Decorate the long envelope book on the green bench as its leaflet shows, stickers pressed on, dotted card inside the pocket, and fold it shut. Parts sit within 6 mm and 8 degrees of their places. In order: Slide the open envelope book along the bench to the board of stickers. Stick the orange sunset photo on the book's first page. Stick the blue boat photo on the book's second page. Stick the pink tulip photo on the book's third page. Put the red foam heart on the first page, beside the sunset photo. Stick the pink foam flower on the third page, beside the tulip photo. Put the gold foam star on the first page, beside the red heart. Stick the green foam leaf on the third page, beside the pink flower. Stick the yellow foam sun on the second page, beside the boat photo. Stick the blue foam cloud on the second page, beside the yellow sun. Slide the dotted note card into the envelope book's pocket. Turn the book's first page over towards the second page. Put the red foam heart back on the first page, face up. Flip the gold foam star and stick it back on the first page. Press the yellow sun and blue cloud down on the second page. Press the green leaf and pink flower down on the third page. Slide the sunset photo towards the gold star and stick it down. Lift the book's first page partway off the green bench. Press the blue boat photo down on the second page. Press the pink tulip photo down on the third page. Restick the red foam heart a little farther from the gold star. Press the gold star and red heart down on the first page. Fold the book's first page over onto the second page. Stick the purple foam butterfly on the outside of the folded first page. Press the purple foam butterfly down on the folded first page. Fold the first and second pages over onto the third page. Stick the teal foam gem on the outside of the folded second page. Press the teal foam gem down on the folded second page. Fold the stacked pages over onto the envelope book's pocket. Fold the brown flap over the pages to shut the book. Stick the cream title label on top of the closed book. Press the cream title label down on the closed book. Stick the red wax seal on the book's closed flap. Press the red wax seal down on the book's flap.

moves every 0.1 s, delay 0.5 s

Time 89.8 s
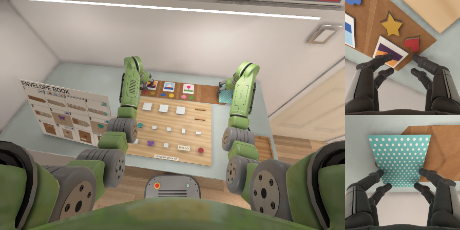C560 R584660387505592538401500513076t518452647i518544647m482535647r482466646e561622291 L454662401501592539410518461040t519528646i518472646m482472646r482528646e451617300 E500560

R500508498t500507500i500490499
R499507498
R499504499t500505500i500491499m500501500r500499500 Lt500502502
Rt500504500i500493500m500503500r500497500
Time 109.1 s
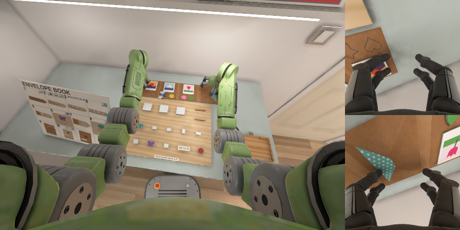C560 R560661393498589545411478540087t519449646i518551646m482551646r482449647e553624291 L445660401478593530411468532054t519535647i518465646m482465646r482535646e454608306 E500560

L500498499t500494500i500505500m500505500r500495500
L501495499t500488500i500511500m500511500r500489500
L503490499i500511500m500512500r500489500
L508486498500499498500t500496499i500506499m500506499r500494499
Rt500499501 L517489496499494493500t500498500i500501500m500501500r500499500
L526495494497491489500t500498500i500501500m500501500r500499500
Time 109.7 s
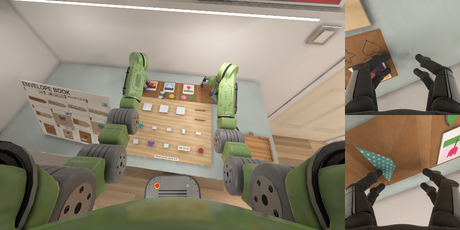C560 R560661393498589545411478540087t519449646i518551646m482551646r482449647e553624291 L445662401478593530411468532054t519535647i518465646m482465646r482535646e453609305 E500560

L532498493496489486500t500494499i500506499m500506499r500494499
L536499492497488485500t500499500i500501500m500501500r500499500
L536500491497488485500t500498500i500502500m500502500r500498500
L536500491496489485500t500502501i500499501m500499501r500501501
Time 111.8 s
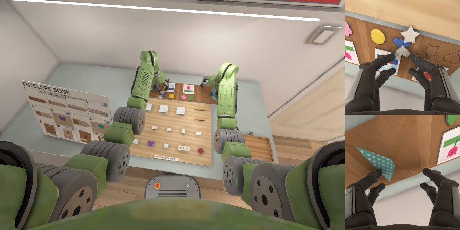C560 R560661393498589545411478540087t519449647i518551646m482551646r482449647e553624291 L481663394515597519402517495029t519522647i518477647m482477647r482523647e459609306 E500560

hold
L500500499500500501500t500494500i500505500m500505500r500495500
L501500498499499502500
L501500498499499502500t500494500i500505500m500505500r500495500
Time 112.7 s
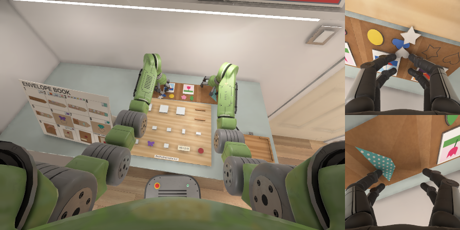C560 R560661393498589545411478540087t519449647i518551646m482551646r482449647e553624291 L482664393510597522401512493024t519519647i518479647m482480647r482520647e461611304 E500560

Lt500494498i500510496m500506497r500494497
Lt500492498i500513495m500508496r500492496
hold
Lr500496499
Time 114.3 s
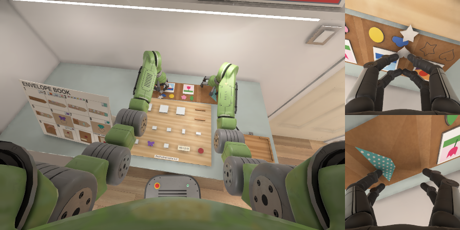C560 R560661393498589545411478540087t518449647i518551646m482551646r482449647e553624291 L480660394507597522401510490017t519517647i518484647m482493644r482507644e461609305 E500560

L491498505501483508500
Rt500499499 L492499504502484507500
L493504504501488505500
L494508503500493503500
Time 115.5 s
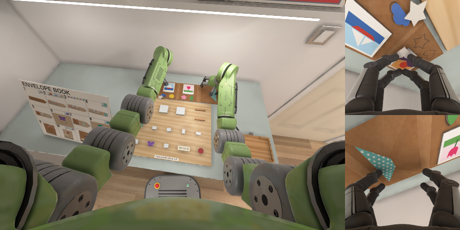C560 R560661393498589545411478540087t518449646i518551646m482551646r482449647e553624290 L470661400474594519420490441017t519517647i518485647m482493644r482507644e467600312 E500560

L500507501
Rt501498500 L500504500
L500502499
hold
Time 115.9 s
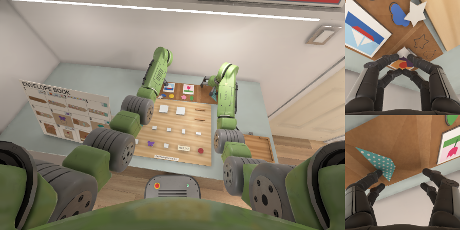C560 R559661393498589545411478540087t518449647i518551646m482551646r482449647e553624291 L470661400473594520420490441016t519517647i518485647m482493644r482507644e467600312 E500560

hold
Lt500495498i500508497m500501500r500499500
Rt501499501 Lt500498498i500502498m500495501r500506501
Lt500502500i500496500m500488503r500512503
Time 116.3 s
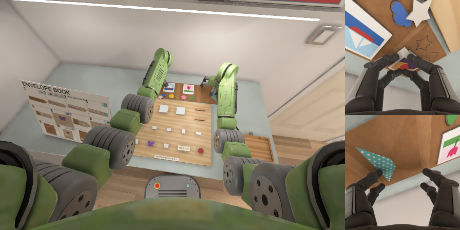C560 R559661393498589545411478540087t518449647i518551646m482551646r482449647e553624291 L471663400473594520420490441016t519517647i518485646m482493644r482507644e468600313 E500560

Lt500504500i500493500m500486502r500514502
Li500493501r500510502
Lt500504501i500492501
Rt500498500 Li500497500
Lt500501500i500499500
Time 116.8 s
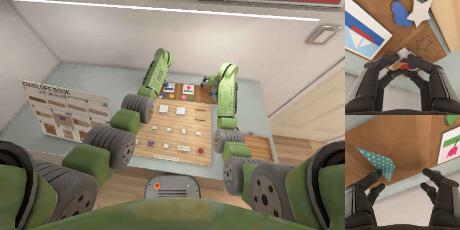C560 R560661393498589545411478540087t519449647i518551646m482551646r482449647e553624291 L471663400473594520420490441017t519518646i518485646m482492644r482508644e468600313 E500560

Rt500498499 Lt500499500i500501500
hold
hold
hold
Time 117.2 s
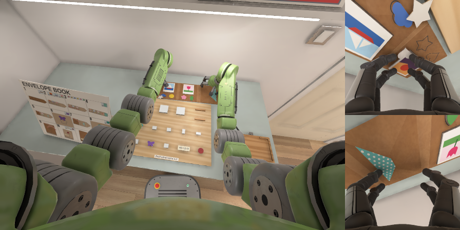C560 R560661393498589545411478540087t519449647i518551646m482551646r482449647e553624291 L471664400473594520420490441027t519521647i518479646m482479646r482521646e468600313 E500560

Rt501499500 L500495498
L500486498
L500482496500503499500
L502486492499509498500
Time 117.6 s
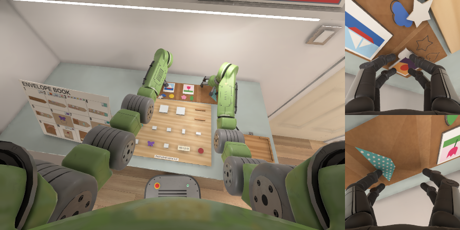C560 R559661393498589545411478540087t518449646i518551646m482551646r482449647e553624291 L471664400473594520420490441027t519522647i518478646m482479646r482521647e468600313 E500560

Rt500499501 L503494489498514497500
L502497491498516495500
L502498491498517495500
L503499491498518495500
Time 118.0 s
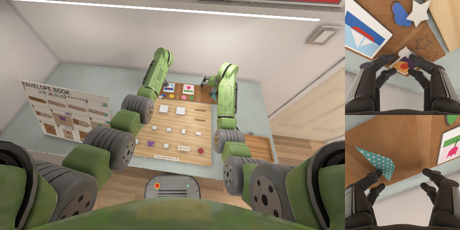C560 R559661393498589545411478540087t519449646i518551646m482551646r482449647e553624290 L471661400473594520420490441027t519521647i518478646m482479646r482521647e468600313 E500560

L503500491498518495500
L503500491498517494500
L503499490498517494500
L503499490498518495500
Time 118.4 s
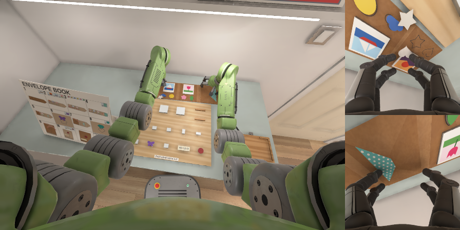C560 R559661393498589545411478540087t518449647i518551646m482551646r482449647e553624291 L472658397482596522410493456027t519521647i518478646m482479646r482521647e465605308 E500560

L503499490499518495500
L504499491499518495500
L504500490498517495500
L503500491498517495500
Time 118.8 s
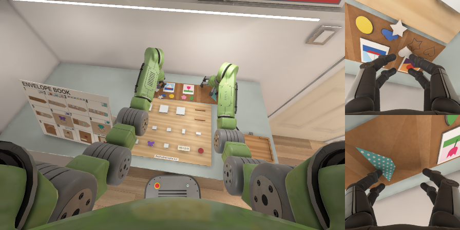C560 R560661393498589545411478540087t518449647i518551646m482551646r482449647e553624291 L474657394495597523402500481027t519521647i518478646m482479646r482521647e462609304 E500560

L503500491498518494500
L504500490498518494500
Rt501499500 L504500490498518495500
L503500492498517495500
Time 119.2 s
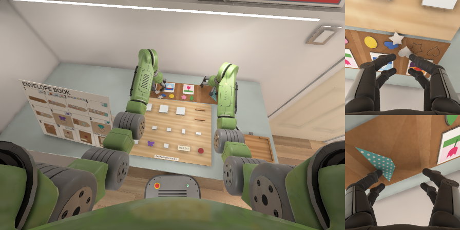C560 R560661393498589545411478540087t518449647i518551646m482551646r482449647e553624291 L476657389510597520401508511027t519521647i518478646m482478646r482521647e458611301 E500560

L503501493498514495500
L502504494499510497500
L501508496500506499500
L501512498
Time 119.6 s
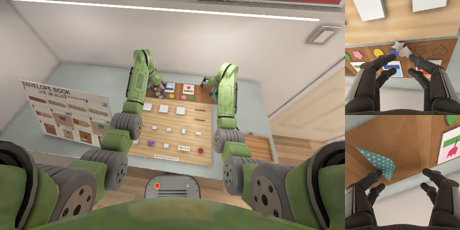C560 R560661393498589545411478540087t518449647i518551646m482551646r482449647e553624291 L478657386521597514407515533027t519521647i518478646m482478646r482521647e456611301 E500560

L500510499
L500505499
hold
hold
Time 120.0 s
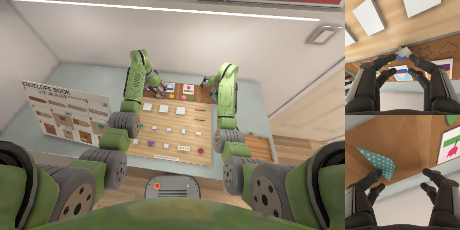C560 R560661393498589545411478540087t519449647i518551646m482551646r482449647e553624291 L479658383529595507417522551027t519521647i518478646m482478646r482521647e454610302 E500560

hold
hold
hold
hold
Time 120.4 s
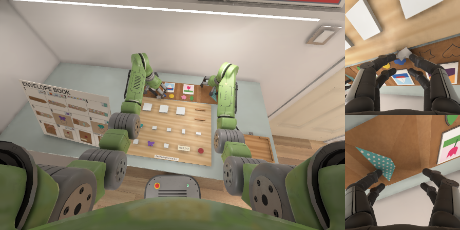C560 R560661393498589545411478540087t519449647i518551646m482551646r482449647e553624291 L480662382529595506418522553027t519521647i518478646m482478646r482521647e454612302 E500560

L500491500t500506500i500495500m500495500r500506500
L499484501500499500500t500511500i500489500m500489500r500511500
L499486503500494501500t500512500i500488500m500488500r500512500
L499493505500489502500
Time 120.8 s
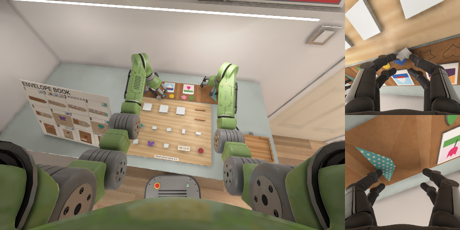C560 R560661393498589545411478540087t519449647i518551646m482551646r482449647e553624291 L480662382529595506418522553027t519521647i518478646m482478646r482521647e454612302 E500560

Rt500499500 L499497507500485503500
L498498508500483503500
Re500502500 L497498509500482503500e504495502
L497499509501482504500
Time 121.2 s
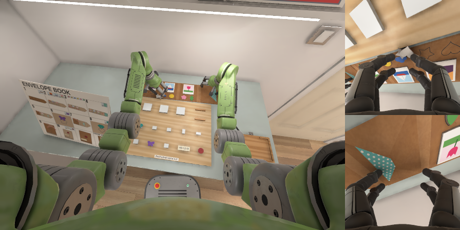C560 R560661393498589545411478540087t519449647i518551646m482551646r482449647e553624291 L480659382529595507418522552036t519526647i518474646m482474646r482526647e454611302 E500560

L498500509501482504500
L498500509501481504500
L497499510501481504500
L498499510501482503500
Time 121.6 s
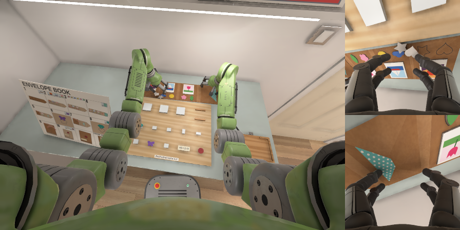C560 R560661393498589545411478540087t518449647i518551646m482551646r482449647e553624291 L479657386524596512408519534052t519534647i518466646m482466646r482534647e456610303 E500560

Rt501499500 L498499509500482503500
L498499510500482504500
L498499510501482504500
L498499509501482504500
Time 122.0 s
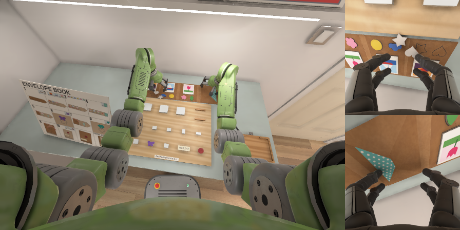C560 R560661393498589545411478540087t518449646i518551646m482551646r482449647e553625291 L477657390514597518401513508052t519534647i518466646m482466646r482534647e458609303 E500560

L498499509501482504500
L498499509501482504500
L498500508501483503500
L498500507501484503500
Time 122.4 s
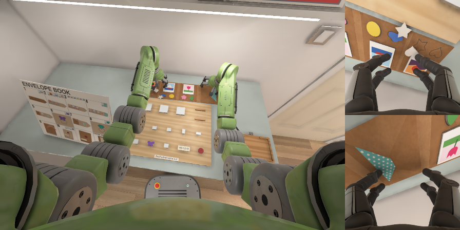C560 R560661393498589545411478540087t518449646i518551646m482551646r482449647e553625291 L476657395504598520402508481052t519534647i518466646m482466646r482534647e460606307 E500560

L498503505500489502500
L498506504500494501500
L499505501
Rt500499501
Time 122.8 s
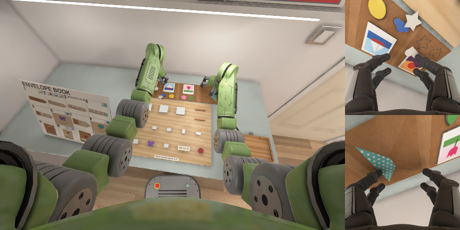C560 R560661393498589545411478540087t519449646i518551646m482551646r482449647e553625291 L475657400492598521412502453052t519534647i518466646m482466646r482534647e464601312 E500560

hold
hold
hold
L500504499
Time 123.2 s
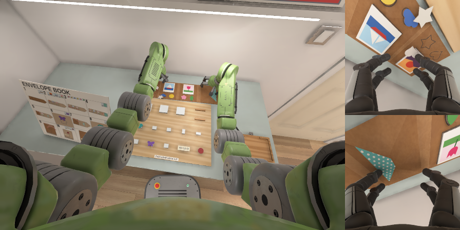C560 R559661393498589545411478540087t519449646i518551646m482551646r482449647e553625291 L474659402487597519419500441052t519534647i518466646m482466646r482534647e465597314 E500560

L500508500
L499508499
L499504499
Rt501499500 L499503499
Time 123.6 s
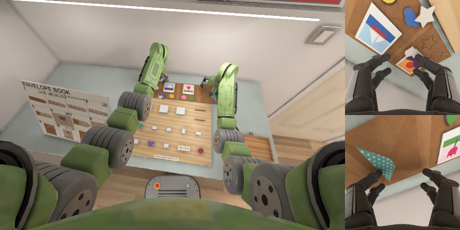C560 R560661393498589545411478540087t518449647i518551646m482551646r482449647e553625291 L474659402487597519419500441052t519534647i518466646m482466646r482534647e465598315 E500560

L500502499
hold
hold
Rt500499499
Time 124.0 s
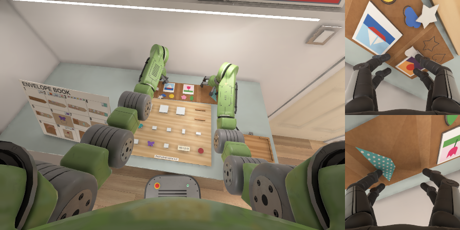C560 R560661393498589545411478540087t518449647i518551646m482551646r482449647e553625291 L474662402486597519419500441052t519534647i518466646m482466646r482534647e465598315 E500560

hold
hold
L500495499
L500491499
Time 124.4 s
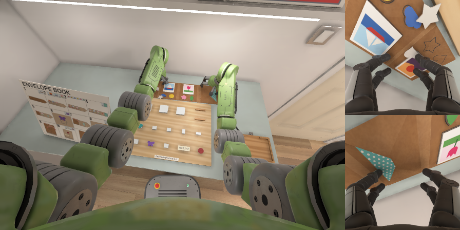C560 R560661393498589545411478540087t519449647i518551646m482551646r482449647e553625291 L474663402487597519419500441052t519534647i518466646m482466646r482534647e465598315 E500560

Rt501499501 L499489499
L499489498
hold
L500497499
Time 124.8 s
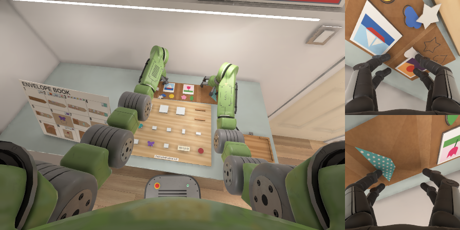C560 R559661393498589545411478540087t518449646i518551646m482551646r482449647e553625290 L474663402487597519419500441052t519534647i518466646m482466646r482534647e465598315 E500560

hold
hold
hold
Rt500499501 L502499500501500501500t500503500i500497500m500497500r500503500
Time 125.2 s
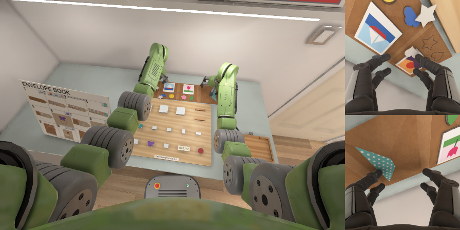C560 R560661393498589545411478540087t519449646i518551646m482551646r482449647e553625291 L474658402487597519419501441052t519534647i518466646m482466646r482534647e465598314 E500560

L505498501502500502500t500508500i500492500m500492500r500508500
L507498502503500502500t500513500i500487500m500487500r500514500
L507498503503500502500t500516500i500483500m500483500r500517500
L507498503503500502500t500516500i500483500m500483500r500517500
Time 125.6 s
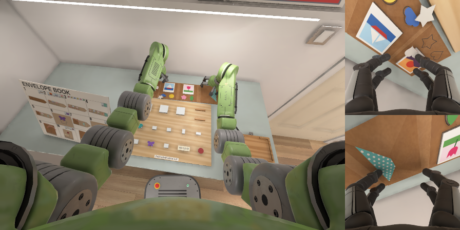C560 R560661393498589545411478540087t519449647i518551646m482551646r482449647e553625291 L474658402487597519419500441052t519534647i518466646m482466646r482534647e465597315 E500560

Rt500499500 L507497502503500502500
L506498502502500502500
Rt500499499 L506498502502500502500
L507498502503500502500
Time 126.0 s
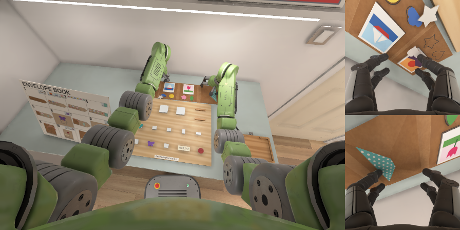C560 R560661393498589545411478540087t518449647i518551646m482551646r482449647e553625291 L476658404484596522419500441071t519544647i518457647m482457646r482544647e467597315 E500560

L506498502503500502500
Rt501499500 L503498501
hold
hold
